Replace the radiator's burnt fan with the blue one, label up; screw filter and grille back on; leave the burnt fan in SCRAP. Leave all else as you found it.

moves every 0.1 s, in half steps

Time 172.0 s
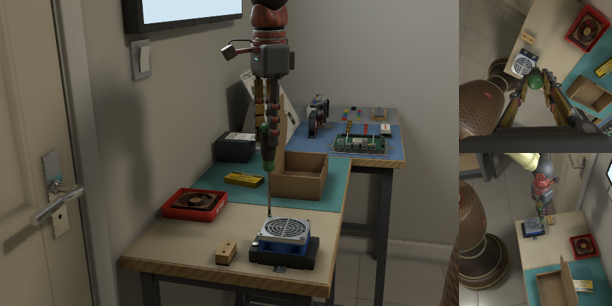C518 R521564478500600499474501597031e587436422

R504484500502454501500
R504490500502412501500
R503496499500392500500
R502496501501388498500
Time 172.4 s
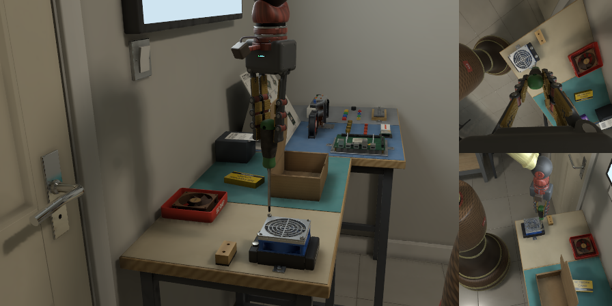C518 R521563478500600500422500563031e588435421

R502498501501386498500
R502498501500386500500
R502498501500386500500
R502496501500386500500
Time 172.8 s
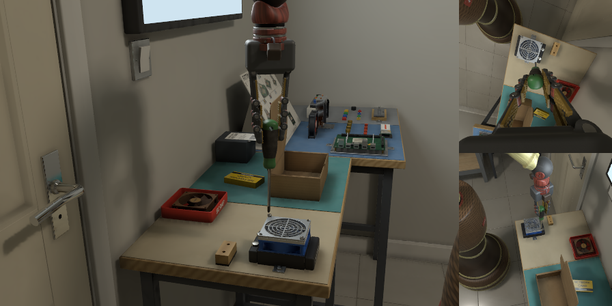C518 R521563478500600500401500484031e588435421

R501496498501388498500
R501496498501388498500
R501498498500386500500
R502498501500386500500
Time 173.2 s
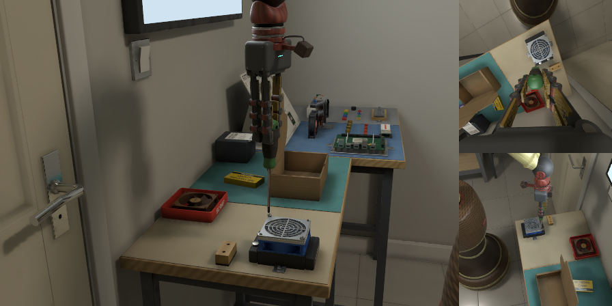C518 R520563478500600500446500416031e588435422

R503498499500386500500
R503496499500386500500
R503496499500386500500
R503496499502388501500
